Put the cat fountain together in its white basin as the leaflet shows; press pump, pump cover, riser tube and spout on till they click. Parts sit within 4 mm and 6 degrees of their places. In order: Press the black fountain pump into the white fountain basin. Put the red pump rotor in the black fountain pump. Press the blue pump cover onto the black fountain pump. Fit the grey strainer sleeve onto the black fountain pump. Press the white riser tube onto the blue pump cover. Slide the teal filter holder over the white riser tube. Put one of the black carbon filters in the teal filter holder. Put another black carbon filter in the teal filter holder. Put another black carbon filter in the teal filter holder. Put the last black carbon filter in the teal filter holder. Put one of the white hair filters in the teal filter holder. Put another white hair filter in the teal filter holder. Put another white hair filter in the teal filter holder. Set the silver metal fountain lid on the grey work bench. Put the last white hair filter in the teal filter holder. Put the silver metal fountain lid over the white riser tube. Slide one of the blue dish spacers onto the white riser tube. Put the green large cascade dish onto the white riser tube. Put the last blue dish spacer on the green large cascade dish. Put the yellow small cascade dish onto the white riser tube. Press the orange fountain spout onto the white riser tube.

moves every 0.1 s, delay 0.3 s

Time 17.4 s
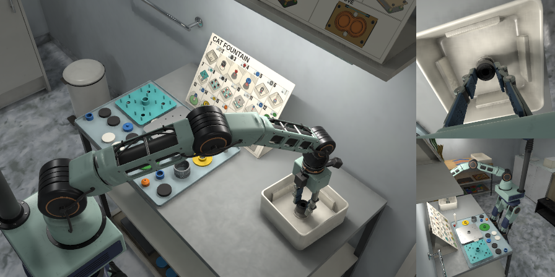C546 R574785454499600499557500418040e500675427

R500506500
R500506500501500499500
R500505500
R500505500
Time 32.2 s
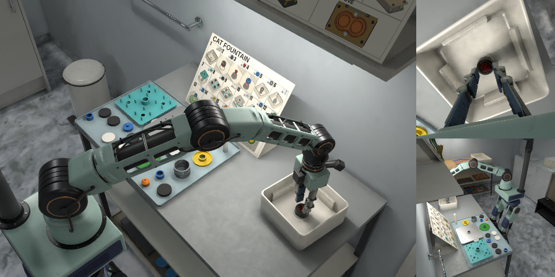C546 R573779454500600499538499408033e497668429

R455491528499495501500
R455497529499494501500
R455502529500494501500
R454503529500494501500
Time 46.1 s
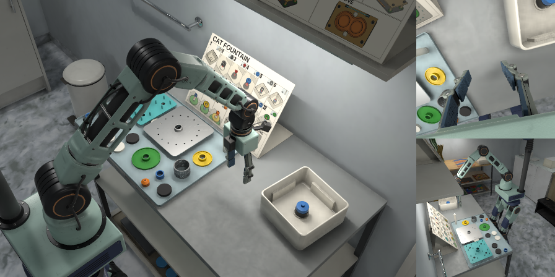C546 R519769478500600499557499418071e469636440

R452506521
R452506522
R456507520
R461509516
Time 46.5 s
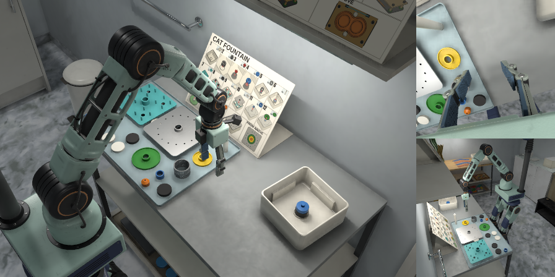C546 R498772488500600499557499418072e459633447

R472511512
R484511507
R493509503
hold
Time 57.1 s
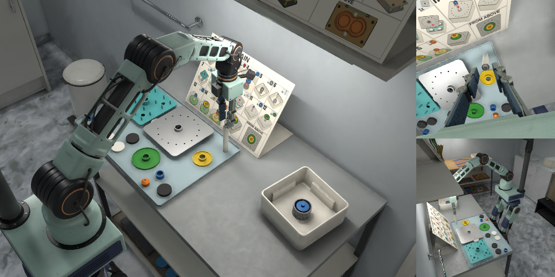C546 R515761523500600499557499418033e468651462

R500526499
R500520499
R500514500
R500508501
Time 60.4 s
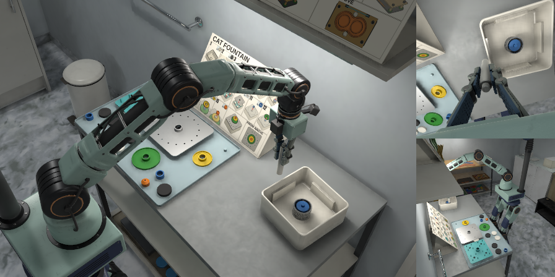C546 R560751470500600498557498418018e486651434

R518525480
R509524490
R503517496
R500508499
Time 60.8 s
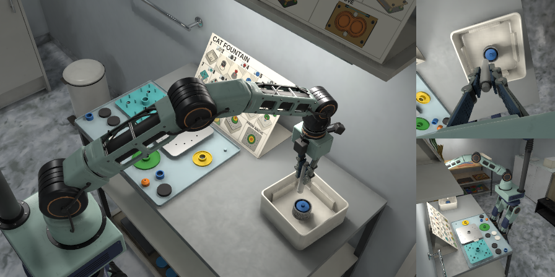C546 R572756455500600499557499418018e494660428

hold
R500500501
hold
hold
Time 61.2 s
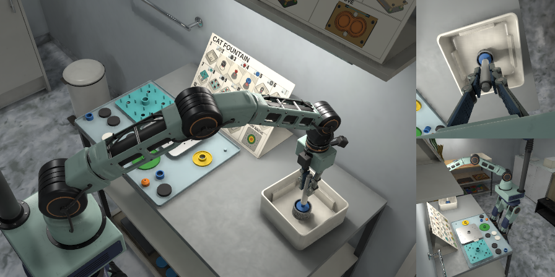C546 R574763454500600498558498418018e495662428

R500502500
R500503500
R500504500
R500505500
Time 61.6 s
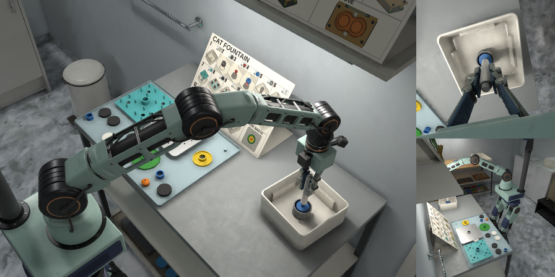C546 R574763454500600498558498418018e495663428

R500506500
R500506500
R500506500
R500506500
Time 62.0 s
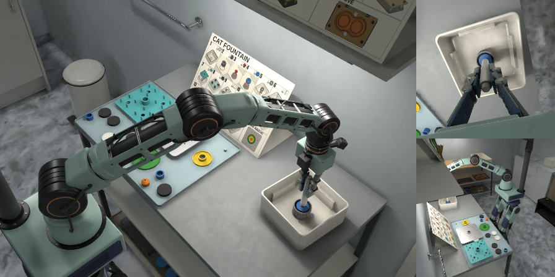C546 R574765454500600498558498418018e495664429

R499506500
R499505500
R498507500
R498509500
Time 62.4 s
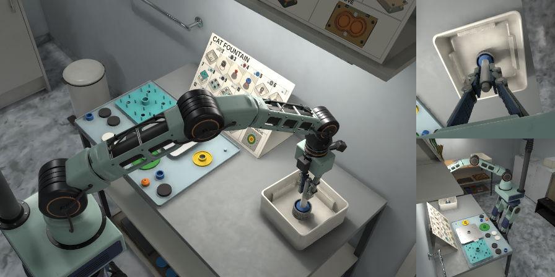C546 R574767454501600498557498418018e496665429

R498511500
R498514500
R501501500500500500500
R501500500500500501500
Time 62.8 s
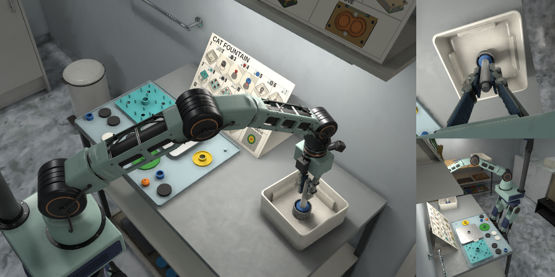C546 R574768454502600498557498418018e496664429

hold
hold
hold
hold
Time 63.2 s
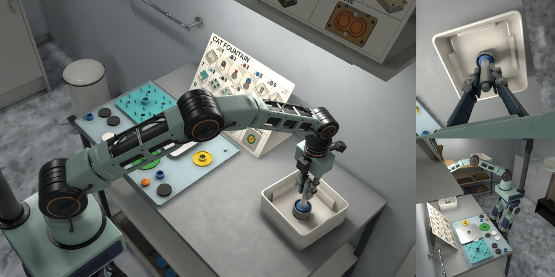C546 R574768454500600498557499418018e496665429

R500499500
R500498500
hold
hold
R500498500500500500511
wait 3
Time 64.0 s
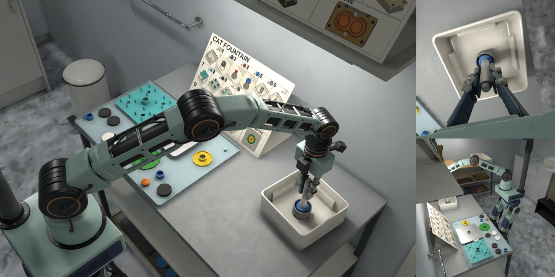C546 R574768454501600498557498418018e496664429

R500495500
R500485500
R500471500
R500459500
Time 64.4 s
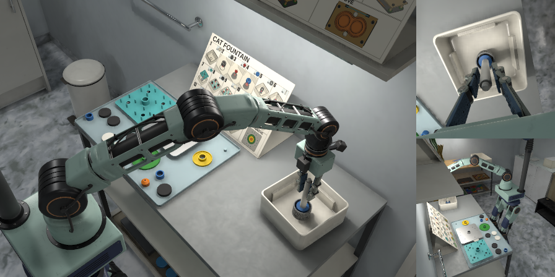C546 R574767454501600498557498418029e495664429

R496453504
R489455510
R479467519
R469485529500499500500
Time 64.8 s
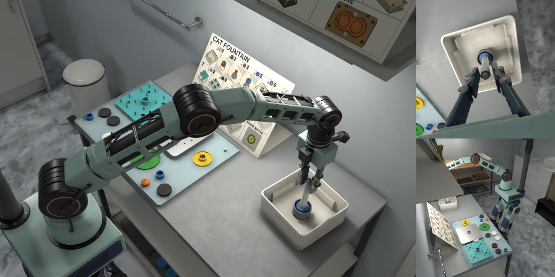C546 R574753454501600499557498418029e492657428

R463499535501499500516
R461506537
R461508537501500499500
R462510536
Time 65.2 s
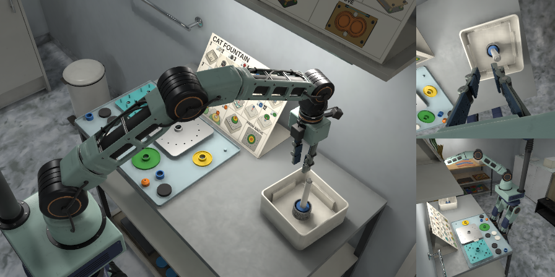C546 R563741464502600499558498419030e483646432

R461510536501499499500
R462511535
R461511536501499500500
R462511536501499499500
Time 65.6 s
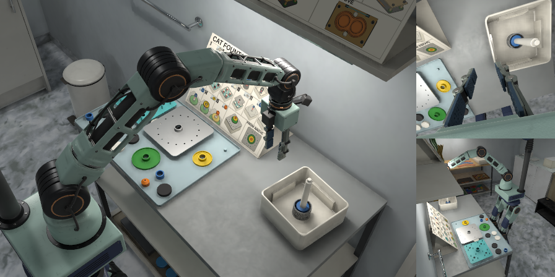C546 R546745480503600500558498419045e474640438

R461511536501499499500
R461510536501499499500
R462511536
R462511536502499499500
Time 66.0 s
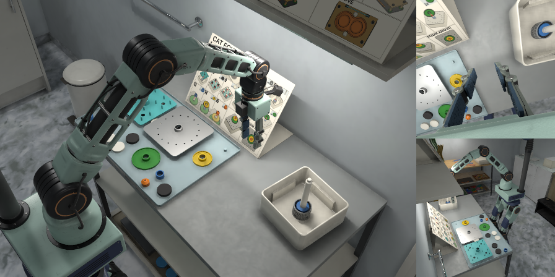C546 R530750496505600501559498420045e467637445

R461511536
R462510536501499499500
R462511536501499499500
R462512536502499499500
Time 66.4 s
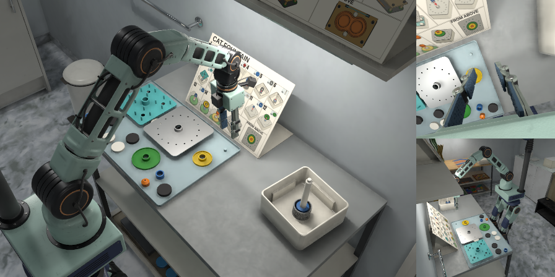C546 R513755512507600503560498420045e460638453

R461511536502499499500
R462510536
R462511536501499499500
R461512537
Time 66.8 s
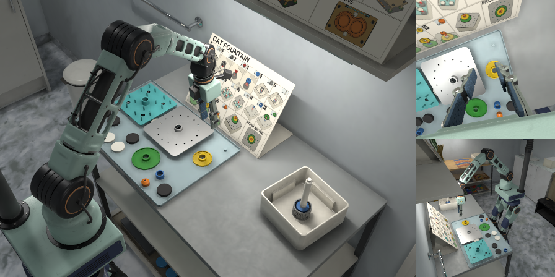C546 R496760528509600505561498421045e453641463

R461511537502499499500
R462511536502499499500
R462511536502499499500
R462511536502499499500
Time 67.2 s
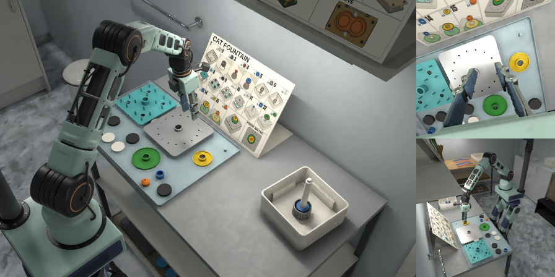C546 R479765544510599506562498422045e445647473

R461511536
R461511536501499499500
R461511537501499499500
R462511536502499499500
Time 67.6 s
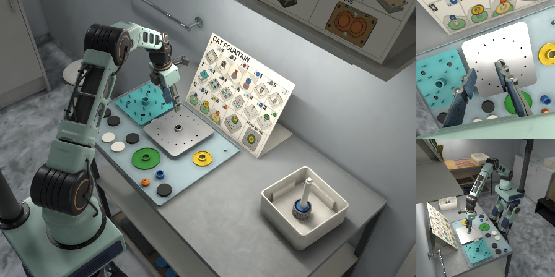C546 R463769560512599508563498423045e436656482

R465511533
R468509530
R476508523501500499500
R485508515
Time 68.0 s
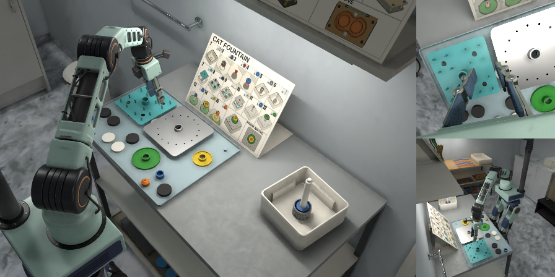C546 R446774576513599509564498423045e426671491

R493506508
R498502503
hold
hold
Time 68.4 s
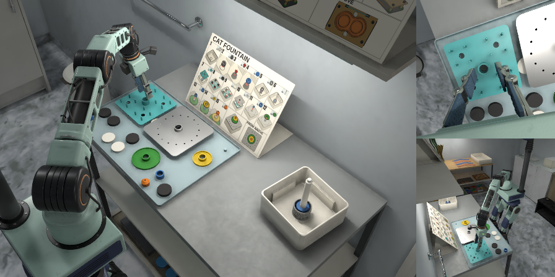C546 R437778585515598509564498423045e422682495

hold
R501507500
R501515500
R500520501
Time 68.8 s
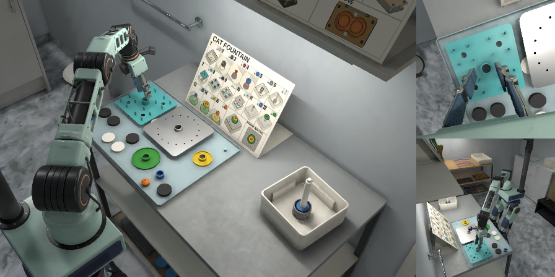C546 R436778585515598510564498423045e422682495

R500520501
R500516500
R500511500
hold
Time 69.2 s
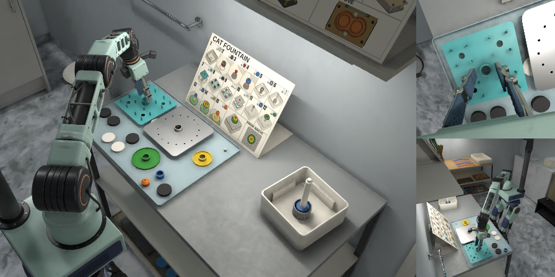C546 R437784585514598510564498423045e422687496

hold
R500500500500500500475
hold
hold
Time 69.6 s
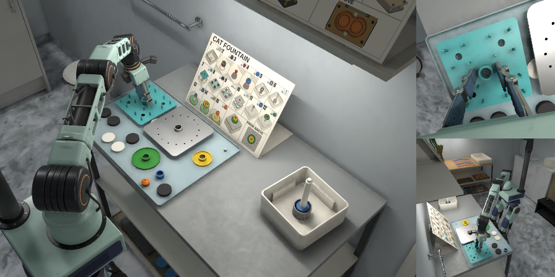C546 R437788585514598510564498423045e422689496

hold
hold
hold
hold
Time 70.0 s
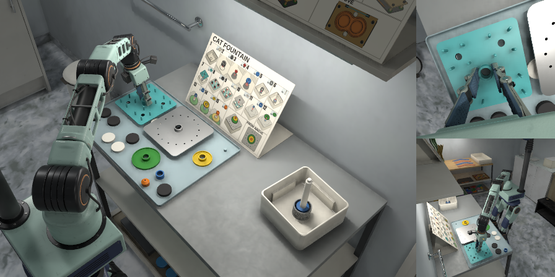C546 R437788585515598510564498423031e422689496

hold
R500490499
R502480497
R513470489
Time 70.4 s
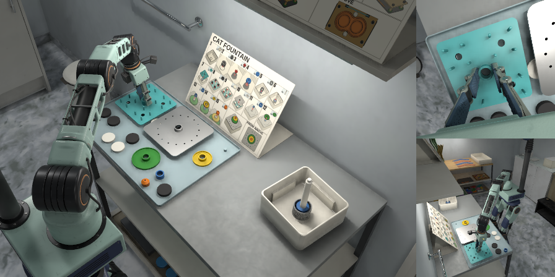C546 R437788585515598510564498423031e422689496

R524469478e517451485
R532472470
R535479466499501501500
R536484465
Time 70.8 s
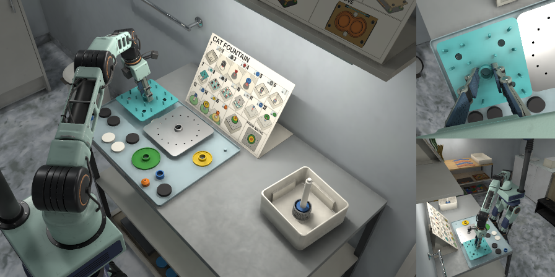C546 R442778580515598511564499423031e425674492

R538485464499501500500
R538486464
R539488464500502500500
R539488464
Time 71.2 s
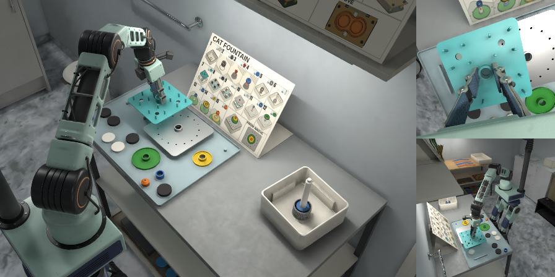C546 R458770565514599510563499423031e434656483

R538488464499501500500
R538488464
R538489465499501500500
R538488464499502500500
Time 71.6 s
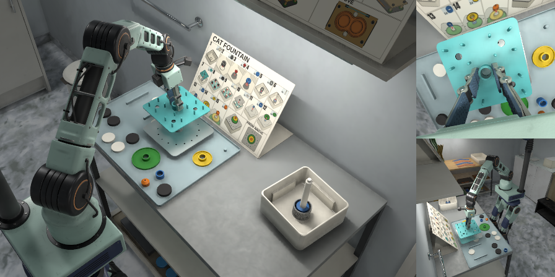C546 R475764549514598510562500422031e442645473

R538488463
R538488464
R539488464500502500500
R538488464
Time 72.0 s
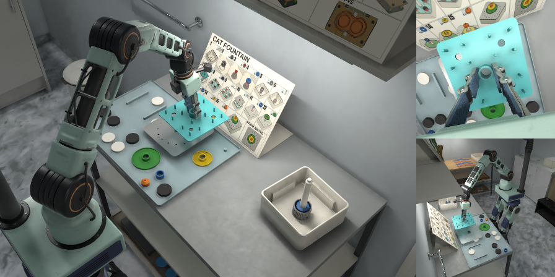C546 R491759533514599510561499421031e449638463

R538489464499501500500
R538489465499501500500
R539488464
R538488464500502499500
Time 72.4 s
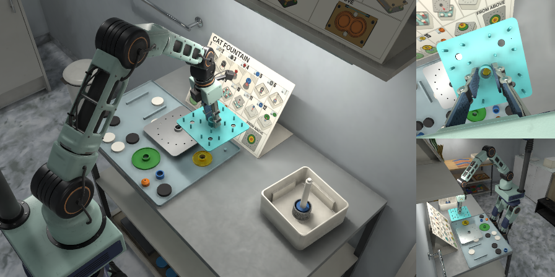C546 R508754517514599509559500419031e456634452

R538488464
R538489464
R539488464499501500500
R539488464499502500500
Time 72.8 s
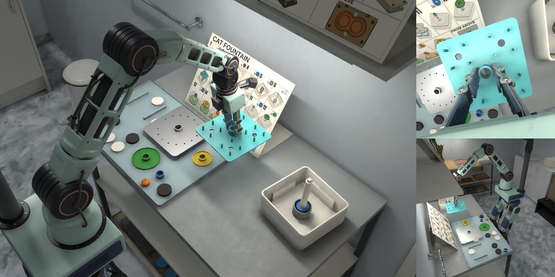C546 R524749501514599509558499418031e461632444

R539488464
R539489463500501499500
R538489464
R538489465500501500500
